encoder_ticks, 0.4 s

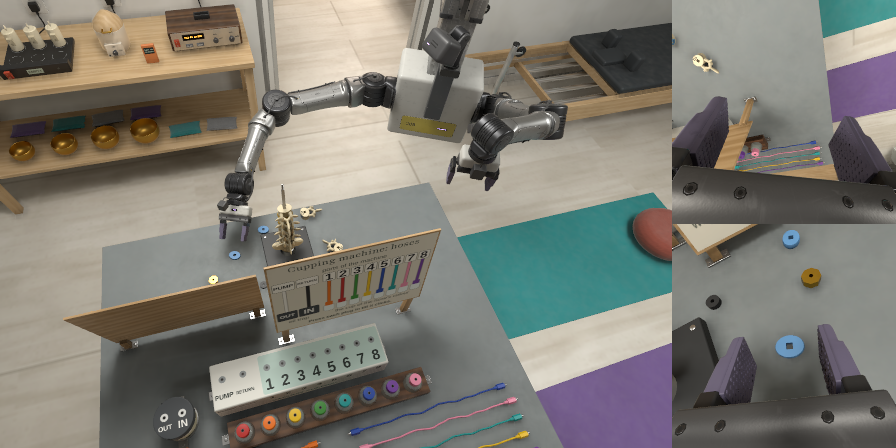R joints 94 64 -105 63 -68 23 -18, 698 -588 78, 85 7 -53, 8 -100 0, 59. L joints 128 12 -100 57 -57 109 -133, 560 80 393, 0 0 -100, 0 100 0, 94. Torso joints 340. Base. Camera 1340 -191 1258, -54 -5 -84, -18 98 5
3113,2776,850,2763,1278,2309,1847,59,3509,2188,909,2701,1399,3285,538,94,340,0,0,2048

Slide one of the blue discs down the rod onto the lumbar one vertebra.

3077,2757,863,2733,1294,2279,1832,59,3509,2188,910,2700,1399,3286,538,94,340,0,0,2048
